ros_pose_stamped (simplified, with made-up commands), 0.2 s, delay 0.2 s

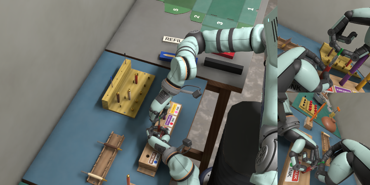R 431 79 963, 3 6 -100, 61 79 7, 0, tips 16 31 89, 17 44 92, 5 38 54. L 427 76 915, 11 -97 -24, -99 -11 0, 0, tips 15 -29 90, 15 -47 91, 5 -38 54. Base. Camera 319 777 1999, 15 -60 -78, -97 -24 0
right_pose: {position: {x: 0.4306, y: 0.0787, z: 0.9628}, orientation: {x: 0.324, y: 0.946, z: 0.032, w: 0.007}}
right_gripper: {position: 0.0000}
right_thumb: {thumb_x: 0.0157, thumb_y: 0.0307, thumb_z: 0.0895}
right_index: {index_x: 0.0166, index_y: 0.0435, index_z: 0.0915}
right_middle: {middle_x: 0.0051, middle_y: 0.0376, middle_z: 0.0541}
left_pose: {position: {x: 0.4268, y: 0.0757, z: 0.9150}, orientation: {x: 0.586, y: -0.524, z: 0.461, w: 0.412}}
left_gripper: {position: 0.0005}
left_thumb: {thumb_x: 0.0148, thumb_y: -0.0293, thumb_z: 0.0899}
left_index: {index_x: 0.0155, index_y: -0.0470, index_z: 0.0914}
left_middle: {middle_x: 0.0053, middle_y: -0.0376, middle_z: 0.0539}
base: {forward: 0.0000, left: 0.0000, turn_left: 0.000}

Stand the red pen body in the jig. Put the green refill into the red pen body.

right_pose: {position: {x: 0.4247, y: 0.0766, z: 0.9621}, orientation: {x: 0.324, y: 0.946, z: 0.032, w: 0.007}}
right_thumb: {thumb_x: 0.0169, thumb_y: 0.0345, thumb_z: 0.0886}
right_index: {index_x: 0.0169, index_y: 0.0409, index_z: 0.0900}
right_middle: {middle_x: 0.0051, middle_y: 0.0376, middle_z: 0.0540}
left_pose: {position: {x: 0.4231, y: 0.0743, z: 0.9153}, orientation: {x: 0.586, y: -0.524, z: 0.461, w: 0.412}}
left_gripper: {position: 0.0000}
left_thumb: {thumb_x: 0.0156, thumb_y: -0.0315, thumb_z: 0.0885}
left_index: {index_x: 0.0163, index_y: -0.0442, index_z: 0.0897}
left_middle: {middle_x: 0.0053, middle_y: -0.0376, middle_z: 0.0538}
base: {forward: 0.0000, left: 0.0001, turn_left: 0.000}
